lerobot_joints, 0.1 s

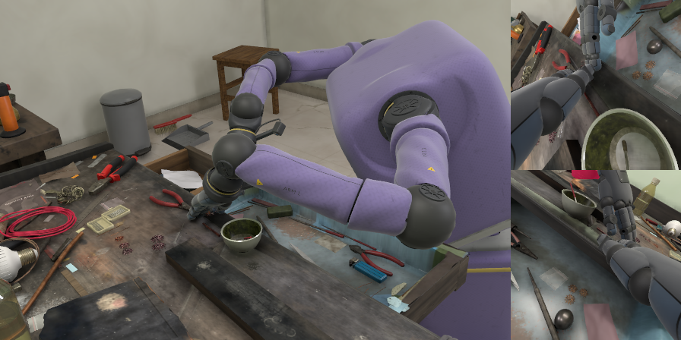R joints 122 -18 -92 68 -94 45 -143, 537 283 -13, -18 21 -96, 53 84 9, 25, tips 52 88 63, 26 129 85, 7 129 85. L joints 95 84 -53 105 102 -76 -35, 573 443 6, 4 19 -98, -61 78 13, 25, tips 52 -88 63, 26 -129 85, 7 -129 85. Torso joints 26. Camera 421 1183 525, 9 -88 -46, -100 -6 -8
{"right_j1.pos": 122.1, "right_j2.pos": -18.0, "right_j3.pos": -91.7, "right_j4.pos": 67.7, "right_j5.pos": -93.7, "right_j6.pos": 45.3, "right_j7.pos": -143.4, "right_grip.pos": 31, "right_thumb_x.pos": 51.5, "right_thumb_y.pos": 88.3, "right_thumb_z.pos": 62.9, "right_index_x.pos": 26.3, "right_index_y.pos": 129.4, "right_index_z.pos": 85.1, "right_middle_x.pos": 7.2, "right_middle_y.pos": 129.4, "right_middle_z.pos": 85.1, "left_j1.pos": 95.1, "left_j2.pos": 84.5, "left_j3.pos": -53.1, "left_j4.pos": 104.9, "left_j5.pos": 101.5, "left_j6.pos": -76.0, "left_j7.pos": -35.5, "left_grip.pos": 30, "left_thumb_x.pos": 51.5, "left_thumb_y.pos": -88.3, "left_thumb_z.pos": 63.0, "left_index_x.pos": 26.3, "left_index_y.pos": -129.0, "left_index_z.pos": 85.4, "left_middle_x.pos": 7.2, "left_middle_y.pos": -129.0, "left_middle_z.pos": 85.4, "t1.pos": 26.2}

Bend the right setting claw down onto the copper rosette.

{"right_j1.pos": 121.1, "right_j2.pos": -19.8, "right_j3.pos": -92.0, "right_j4.pos": 64.0, "right_j5.pos": -90.1, "right_j6.pos": 49.4, "right_j7.pos": -146.3, "right_grip.pos": 13, "right_thumb_x.pos": 51.6, "right_thumb_y.pos": 88.4, "right_thumb_z.pos": 62.8, "right_index_x.pos": 26.3, "right_index_y.pos": 129.9, "right_index_z.pos": 84.0, "right_middle_x.pos": 7.2, "right_middle_y.pos": 102.0, "right_middle_z.pos": 106.5, "left_j1.pos": 95.2, "left_j2.pos": 84.1, "left_j3.pos": -53.0, "left_j4.pos": 104.6, "left_j5.pos": 101.6, "left_j6.pos": -76.4, "left_j7.pos": -35.8, "left_grip.pos": 30, "left_thumb_x.pos": 52.5, "left_thumb_y.pos": -88.2, "left_thumb_z.pos": 63.4, "left_index_x.pos": 26.3, "left_index_y.pos": -128.0, "left_index_z.pos": 86.4, "left_middle_x.pos": 7.2, "left_middle_y.pos": -129.5, "left_middle_z.pos": 84.7, "t1.pos": 25.3}
